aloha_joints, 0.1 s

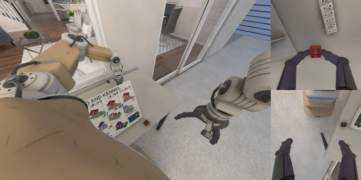R joints 115 -3 -106 95 -71 22 99, 345 -40 243, 0 0 -100, 0 100 0, 126, tips 0 -74 146, 0 74 147. L joints 91 59 -121 81 -59 4 -3, 375 491 65, 0 0 -100, 44 90 0, 25, tips 0 20 145, 0 -21 146. Torso joints 492. Base. Head 42 48. Camera 81 56 640, 49 44 -75, 67 -74 0
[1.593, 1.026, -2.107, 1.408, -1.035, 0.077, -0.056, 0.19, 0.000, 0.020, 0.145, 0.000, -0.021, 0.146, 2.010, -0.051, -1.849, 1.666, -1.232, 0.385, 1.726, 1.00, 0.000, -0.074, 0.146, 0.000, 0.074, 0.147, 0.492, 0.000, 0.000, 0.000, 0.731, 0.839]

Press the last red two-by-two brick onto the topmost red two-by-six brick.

[1.592, 1.025, -2.107, 1.405, -1.035, 0.080, -0.058, 0.08, 0.000, -0.009, 0.130, 0.000, 0.020, 0.122, 2.010, -0.051, -1.849, 1.667, -1.232, 0.385, 1.726, 1.00, 0.000, -0.074, 0.146, 0.000, 0.074, 0.147, 0.492, 0.000, 0.000, 0.000, 0.729, 0.839]
